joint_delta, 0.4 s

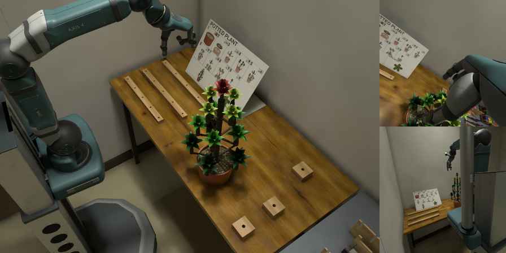R joints 5 -13 94 62 0, 478 -24 1304, 0 0 -100, 100 -9 0, 55, tips 15 -1 124, 15 94 125, 6 44 74. Torso joints 598. Base. Camera 104 -806 1976, 29 56 -77, 88 -47 0

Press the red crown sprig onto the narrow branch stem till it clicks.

done
